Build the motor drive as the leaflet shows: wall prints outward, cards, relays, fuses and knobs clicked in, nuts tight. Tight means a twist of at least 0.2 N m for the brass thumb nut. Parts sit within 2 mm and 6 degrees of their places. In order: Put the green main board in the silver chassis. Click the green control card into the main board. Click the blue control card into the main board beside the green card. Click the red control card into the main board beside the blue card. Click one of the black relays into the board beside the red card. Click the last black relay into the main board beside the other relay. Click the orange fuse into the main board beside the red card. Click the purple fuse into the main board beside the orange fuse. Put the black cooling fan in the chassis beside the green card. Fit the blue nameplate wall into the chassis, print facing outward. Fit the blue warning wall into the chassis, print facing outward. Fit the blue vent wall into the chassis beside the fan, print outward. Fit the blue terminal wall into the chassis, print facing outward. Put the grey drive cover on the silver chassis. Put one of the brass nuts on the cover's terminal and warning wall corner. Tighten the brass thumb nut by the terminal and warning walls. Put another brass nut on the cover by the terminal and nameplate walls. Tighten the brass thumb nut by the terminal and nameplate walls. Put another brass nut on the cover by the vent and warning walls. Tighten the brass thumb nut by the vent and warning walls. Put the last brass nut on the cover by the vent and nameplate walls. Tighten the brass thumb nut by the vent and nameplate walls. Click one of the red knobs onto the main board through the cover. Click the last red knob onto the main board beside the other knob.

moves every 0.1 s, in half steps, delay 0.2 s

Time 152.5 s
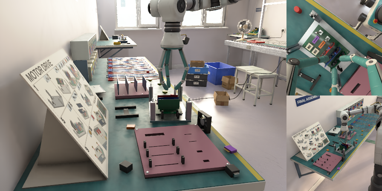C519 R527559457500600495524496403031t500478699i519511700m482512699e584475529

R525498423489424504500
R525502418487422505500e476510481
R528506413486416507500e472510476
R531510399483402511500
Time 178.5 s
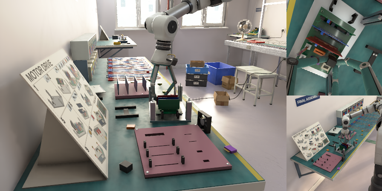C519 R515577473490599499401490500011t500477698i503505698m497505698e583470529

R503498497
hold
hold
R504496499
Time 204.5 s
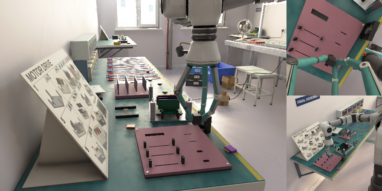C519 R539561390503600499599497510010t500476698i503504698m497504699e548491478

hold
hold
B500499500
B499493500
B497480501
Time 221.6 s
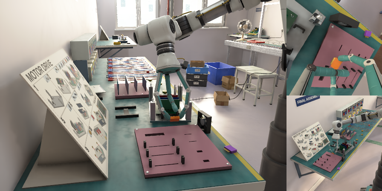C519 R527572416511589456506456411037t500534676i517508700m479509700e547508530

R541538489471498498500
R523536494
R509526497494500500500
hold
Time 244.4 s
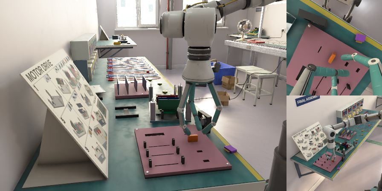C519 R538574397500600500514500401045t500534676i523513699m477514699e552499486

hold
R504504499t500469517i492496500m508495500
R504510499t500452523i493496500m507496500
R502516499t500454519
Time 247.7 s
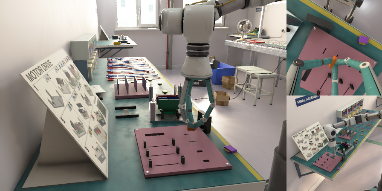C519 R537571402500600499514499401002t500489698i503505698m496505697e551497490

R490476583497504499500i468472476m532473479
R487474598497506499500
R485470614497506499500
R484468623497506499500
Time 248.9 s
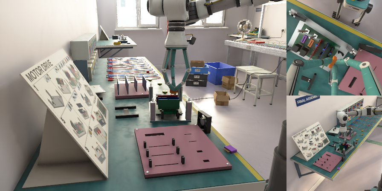C519 R529559452499600495505495400002t500489698i503504698m496504697e557491540

R491546574498504501500
R495564549
R498566524
R501552508i471470477m528473481
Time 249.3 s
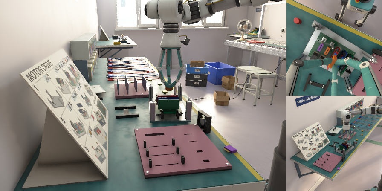C519 R527562468500600493502493400002t500489698i503504698m496504697e564490554

R503530501
hold
Ri472470478m527473481
hold
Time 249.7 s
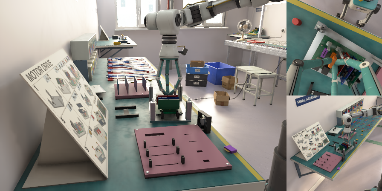C519 R526572472500600493501493400002t500488698i503504698m496504697e567493555

hold
R503504497504502500500i472469478m526473482
R502508495506504500500
R503510497503504501500
R502510499496502500500
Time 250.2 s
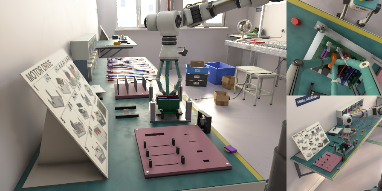C519 R526573472500600493501493400002t500488698i503504698m496503697e567494555

R503510503489500500500t500535484i473469478m525473482
R503510503487500500500
R503512503487500500500
R503514503487500500500i474469479m524473483
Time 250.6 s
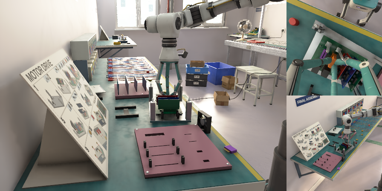C519 R526575471500600492499492400002t500488698i503503698m495503697e567495555

hold
hold
Ri475469480m523473484
hold
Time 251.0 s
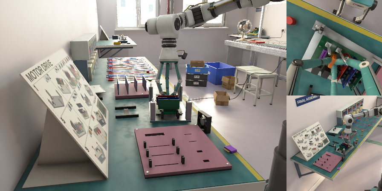C519 R526575472499599485499485401002t500487698i503503697m495502697e570495559

hold
R503522497
R503530497i476469480m522473485
R503530497i464479476m537479477
hold
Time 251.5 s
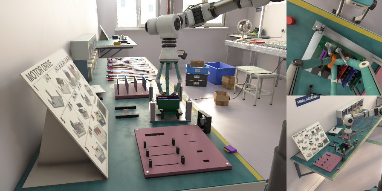C519 R526576472499599485499485401002t500487698i503502697m495502697e570495559

R501526497
Rt500533486
hold
R505518496
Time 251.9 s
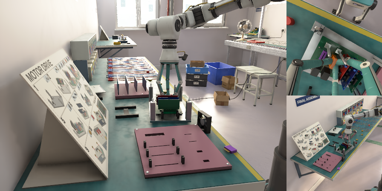C519 R526577472499599485499485401002t500490696i503505698m497505697e570495559

R503514497
R503508497
R503504497500500500500
R503500497
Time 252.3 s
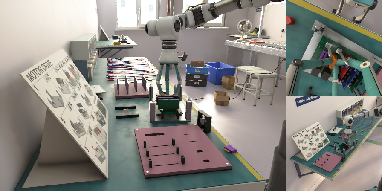C519 R526577472499599485499485401002t500490696i504505698m497505697e570495559

R503498497
hold
hold
R504498499
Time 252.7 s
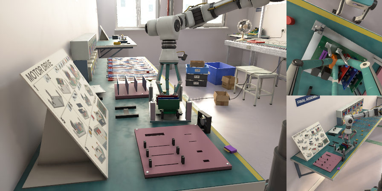C519 R526577472499599485499485401002t500490697i503505698m497505697e570495559

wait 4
R501498497t500526490i471480482m529480483
R501500497t500510498i490491494m509491495
Rt500497502i508501501m492501501
Rt500494503i512503502m488503502
Rt500494502i512502502m487503502
Rt500495502i510502502m490502502
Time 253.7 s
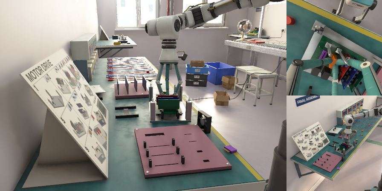C519 R526576472499599485499485401005t500488698i505506698m495506698e570495559

Rt500499500m497501501
Ri501501500m501500500
Ri498500499
Rm502500500
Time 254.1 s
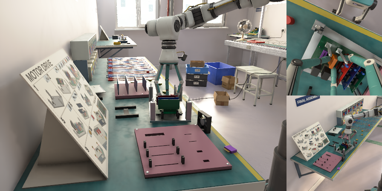C519 R526577472499599485499485401025t500482700i517508700m483509700e571495559

R503496497i497500500m502500500
hold
hold
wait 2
Ri499501500
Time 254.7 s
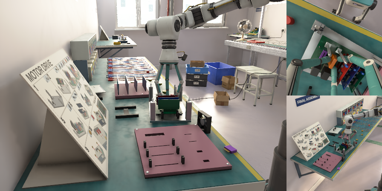C519 R526577471499599485499485401020t500483700i514507700m486508700e571495559

hold
R503496497
Ri499502500
hold
R501498497
hold
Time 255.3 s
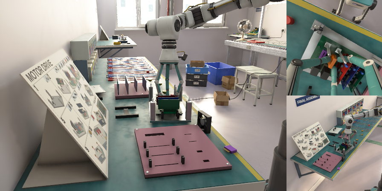C519 R526577471499599485499485401020t500483700i514508700m486508700e570495559

Ri500501500
R501492497t500496500i504503500m497502500
R504476499t500491500i510507499m492505500
R504454494501498502500i512508499
R510432486501492504500i510507500
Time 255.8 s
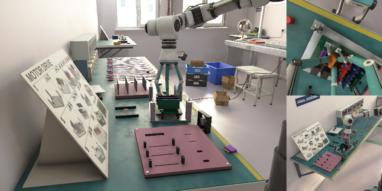C519 R526576471499599485499485401024t500481700i515509699m484509700e570495559

R516422468501482508500i507505500
R527428445500464513500
R536444425502450518500i498499501
R543464409504440522500i496497501
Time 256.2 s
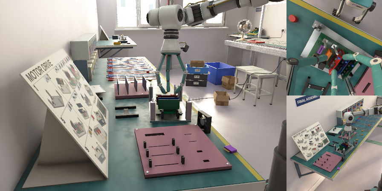C519 R527565468497599485506485401043t500474700i527516699m478513700e569492559

R547478402506436523500i495496501
R548490399507434525500
R548498399507432525500e462504433
R548504399509432524500
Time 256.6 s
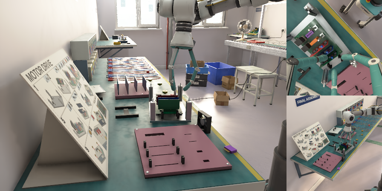C519 R534559453490598485542490410040t500474700i523514700m478513700e563492551

R548508399510432526500
R549512397512432526500
R552516391514430527500
R557518383517424530500
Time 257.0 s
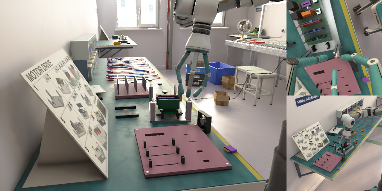C519 R541560435481597484575504434039t500474700i522513700m478513700e556493537

R558520379521420533500e472494367
R555518384522424530500e478488370
R549516397520434527500e486486381
R543516414519446523500
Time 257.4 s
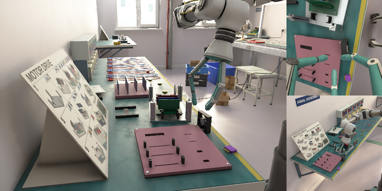C519 R550564415472595484594524475039t500474700i522513700m478513700e551494516

R537516427516452520500
R533520433515456518500
R532526435514460516500
R529534440514464516500
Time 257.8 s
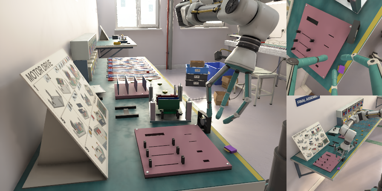C519 R556567400464592484592538511039t500474700i522513700m478513700e549492496

R524540451511470513500
R516542468507480508500
R509536484
R507522495501496502500
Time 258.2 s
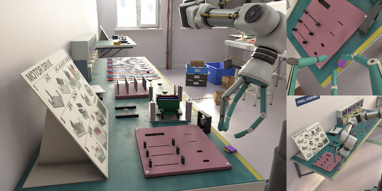C519 R560573390460590483584543533039t500474700i522513700m478513700e551493483

hold
hold
hold
hold
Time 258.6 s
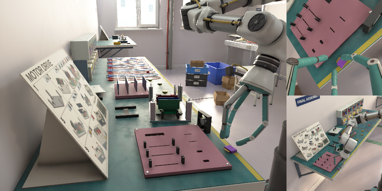C519 R561577389459590483582544535039t500474700i522513700m478513700e552495481

hold
Rt500508500i501501500m499500500
Rt500518497
Rt500522493
Rt500522493
Rt500521491
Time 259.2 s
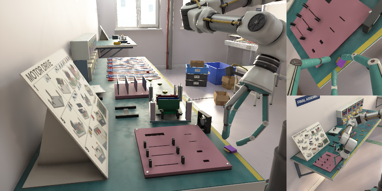C519 R561577389459590483582544535032t500487698i523513700m477513700e552495481

Rt500520490
Rt500519490
Rt500516492
Rt500514494
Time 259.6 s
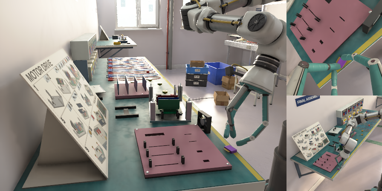C519 R561577390459590483582544535033t500514686i523514700m477513700e552495481

Rt500511494
hold
hold
R502514499
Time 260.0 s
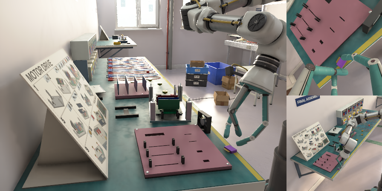C519 R561577389459590483582544535044t500532677i523514700m477513700e552495481

R502530499500498500500
R502542499
R502538499
R502526499
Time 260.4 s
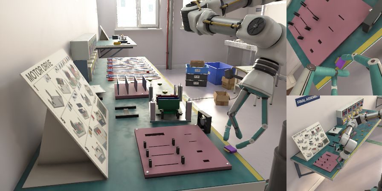C519 R561580390460590483582544536045t500533676i523514700m477513700e552496481

hold
hold
Rm500501500
Ri499501500m500502500
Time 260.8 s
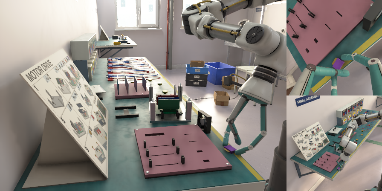C519 R561584390460590482582544536045t500533676i523513700m477513700e553499481

Ri493497501m507497501
Ri491496499m509496499
hold
Ri497501500m503501500
Ri497502500m503502500
Ri498502500
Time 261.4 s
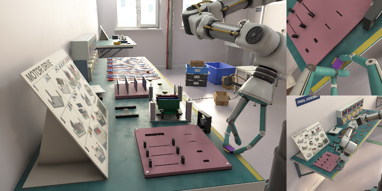C519 R561584390460590482582544536038t500533676i519510700m481510700e553499481

Ri498502500
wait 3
R502484499
R500466500499502498500e492478503
R496452501493510494500
R491452505486518490500i495498499
R486464509479526484500i494497499
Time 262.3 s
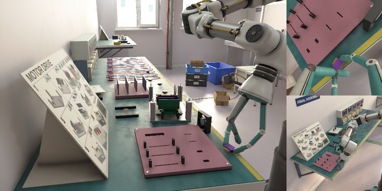C519 R561582390460590482582544536040t500533676i520512700m481512700e553497481

R483474511478530480500i493497499
R481484511477534479500
R481490511475536477500m505499499
R477494513471542472500m505498499
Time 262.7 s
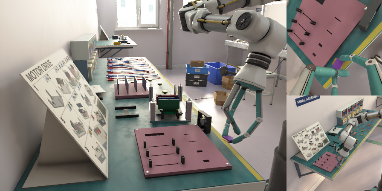C519 R558576391465591478590540520039t500533676i519510700m480512701e551496488

R472494517466550466500
R466494519465558457500
R463494522464562454500
R463494522467562450500e522534583
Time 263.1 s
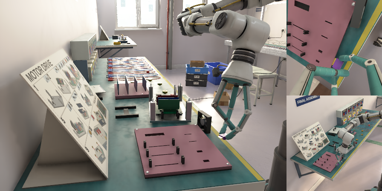C519 R555575393473592471596525491039t500533676i518510700m480512701e552502500

R463494522469562450500
R461494521472562446500
R463494520473562444500
R463494520476560445500
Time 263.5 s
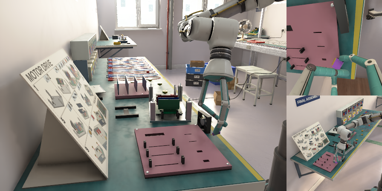C519 R549574396487590459588492454039t500533676i518510700m480512701e556508514

R466496519478554446500
R471496515482546451500
R475498513486540456500
R479502512490536461500
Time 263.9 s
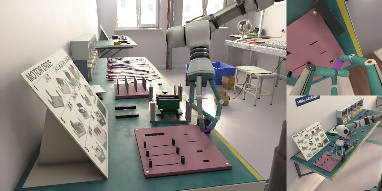C519 R543573399500586448558458430039t500533676i518510700m480512701e561514523

R481508511493532462500
R481518511493530462500
R483530511493528464500
R488538507495522474500
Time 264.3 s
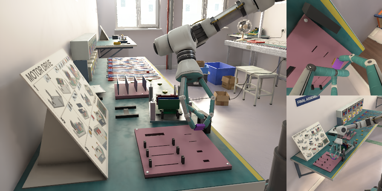C519 R540573401509581442528442424039t500533676i518510700m480512701e564518526

R494538502
R500526500
hold
hold
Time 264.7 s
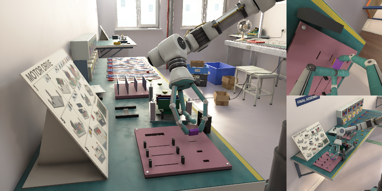C519 R537579402514577437507436423039t500533676i518510700m480512701e567522527

hold
hold
R505498496501506497500
R509498495501510497500
R509502495501510497500
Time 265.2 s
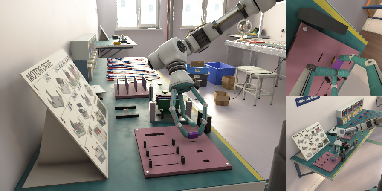C519 R537580402514577437507436423039t500533676i518510700m480512701e568523526

R505506496
R502506495
R500504496
R502500495
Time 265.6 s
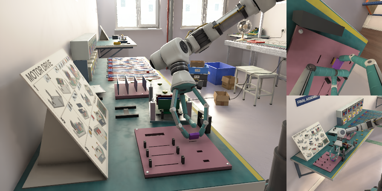C519 R538581402512577437502436423039t500533676i518510700m480512701e568523527

hold
hold
R502498499
hold
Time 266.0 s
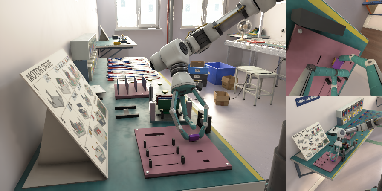C519 R538582401512577437502436423039t500533676i518510700m480512701e568523526

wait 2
R502500499500498500500
hold
R503500497
R501500497
hold
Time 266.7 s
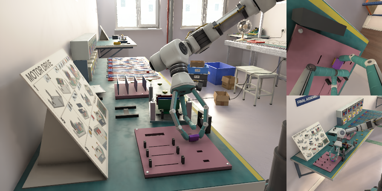C519 R537582401513577437502436423039t500533676i518510700m480512701e568523526

R500500500
R500500500
R501500502
R503500503499500503500
R503500503
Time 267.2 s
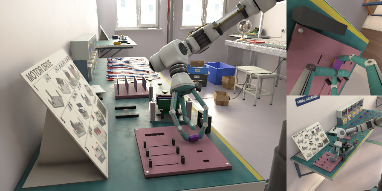C519 R537582401513577437502436423039t500533676i518510700m480512701e568523526

hold
hold
hold
R504500499501500504500
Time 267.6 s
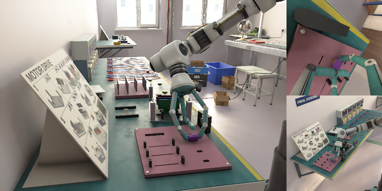C519 R537583402512576437503436423039t500533676i518510700m480512701e569524527

R504500500500502506500
R505500502501502508500
R506502504501500508500
R504502505500500506500
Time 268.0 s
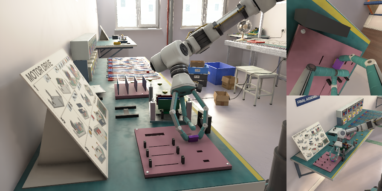C519 R537583401511577437504436423039t500533676i518510700m480512701e569524527

R503502503
hold
hold
R502500499
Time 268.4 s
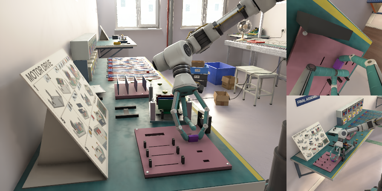C519 R537583402507577437506436423039t500533676i518510700m480512701e570524529

hold
hold
hold
Ri505503500m497502500
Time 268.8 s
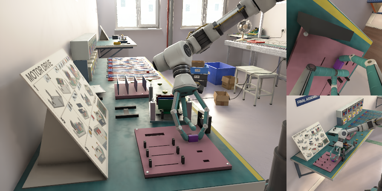C519 R537584403507577437506436423039t500533676i518510700m480512701e570524529

Ri508504500m495503500
Ri507504500m494503500
Rm498501500
Ri499500499m501499499
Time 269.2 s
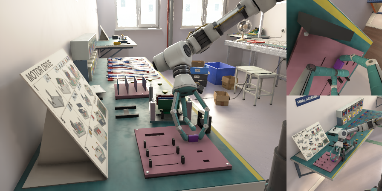C519 R537584403507577437506436423043t500533676i522512700m477513701e570524529

Ri498499499
Rm502499499
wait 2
R502480499
R502464499501498504500
R501450497502488512500
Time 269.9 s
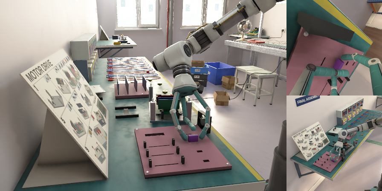C519 R537584403507577437506436423046t500533676i524514700m477513700e570524529

R503452497505476519500
R504462494506464528500
R504474494507458531500
R504484494509454535500
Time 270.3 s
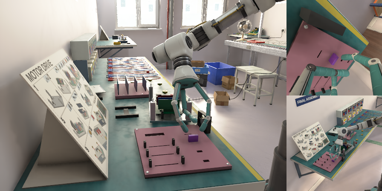C519 R537576403507579439517439423046t500533676i524514700m477513700e567520529

R502490495509450537500
R502494493511438543500
R501494491514424550500
R503494490519406557500
